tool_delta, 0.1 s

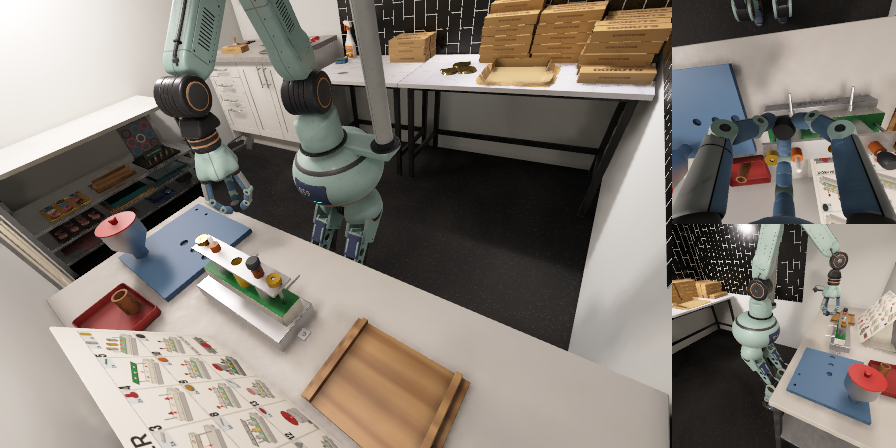R -307 393 577, 0 100 0, 30 0 -96, 21, tips 0 -18 146, 16 9 145, -17 10 146. Base. Camera 1397, -11 65 75, 99 17 0

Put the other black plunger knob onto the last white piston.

R467533473500500493485t500516492i481490489m519488489 B500500500
